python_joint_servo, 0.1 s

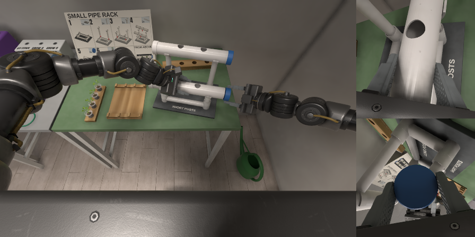R joints 54 59 -87 107 -3 -5 12, 565 -218 128, 59 69 -43, -68 14 -72, 56. L joints 76 21 -97 85 -28 -2 -146, 603 -38 132, 23 -72 -65, -84 18 -50, 49. Torso joints 833. Base. Head 0 59. Camera 118 0 663, 52 0 -85, 0 -100 0
right.servo_j([0.947, 1.037, -1.519, 1.876, -0.053, -0.081, 0.209])
right.gripper.move(0.056)
left.servo_j([1.320, 0.362, -1.686, 1.489, -0.494, -0.032, -2.554])
left.gripper.move(0.049)
torso.move(0.833)
base.move(0.000, 0.000, 0.000)
head.move(0.001, 1.023)

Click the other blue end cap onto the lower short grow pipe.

right.servo_j([0.947, 1.013, -1.516, 1.880, -0.055, -0.113, 0.205])
right.gripper.move(0.046)
left.servo_j([1.321, 0.362, -1.686, 1.492, -0.495, -0.035, -2.553])
left.gripper.move(0.039)
